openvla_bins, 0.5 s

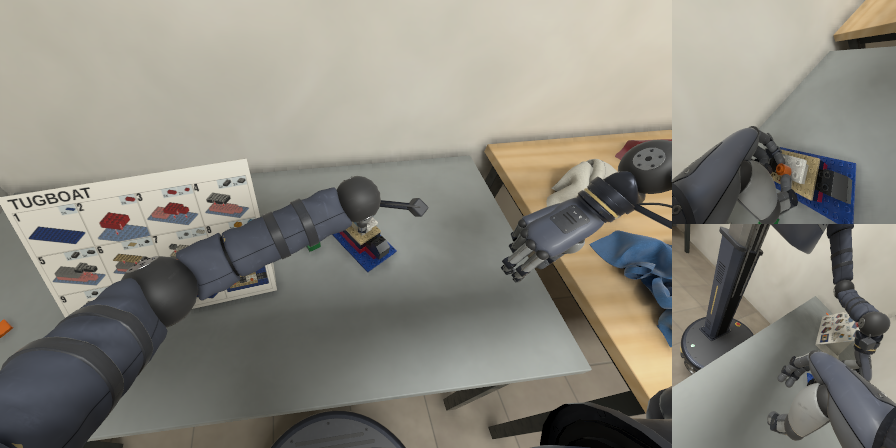R 343 78 561, 0 60 80, -95 26 -20, 43, tips 15 18 125, 24 75 125, 6 76 126, -10 40 66, -21 39 59. L 61 -9 720, -1 58 82, -14 81 -57, 7, tips 18 -31 106, 18 -61 107, 6 -45 63, -10 -43 56, -22 -41 51. Base. Camera 665, 0 -61 -79

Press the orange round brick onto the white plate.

128 128 128 128 128 128 114 128 128 128 128 128 128 128 128 128 128 128 128 128 128 128 128 119 117 128 128 128 38 127 130 128 127 123 129 128 129 135 128 130 134 127 129 131 128 128 128
